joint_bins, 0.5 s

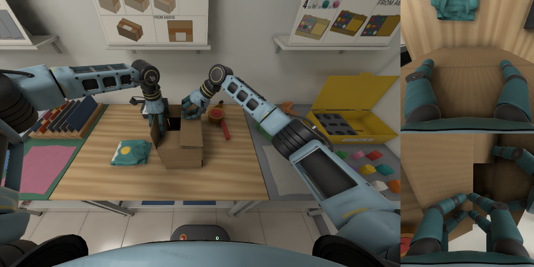R joints 69 9 -57 60 85 -78 -50, 570 63 222, -2 61 -79, -2 79 61, 3, tips 18 -9 130, 19 10 131, -19 10 131, -19 -9 131. L joints 106 33 -115 83 -75 76 46, 538 173 204, 0 0 -100, 100 1 0, 112, tips 18 66 131, 19 -66 131, -19 -66 131, -19 66 131. Torso joints 766. Base. Head 0 52. Camera 129 1 639, 62 0 -78, 0 -100 0

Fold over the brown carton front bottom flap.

128 124 125 124 126 128 128 10 128 128 128 128 128 128 128 128 128 128 128 129 128 128 128 128 128 128 128 255 128 128 128 128 128 128 128 127 128 128 128 128 128 128 128 128 128 128
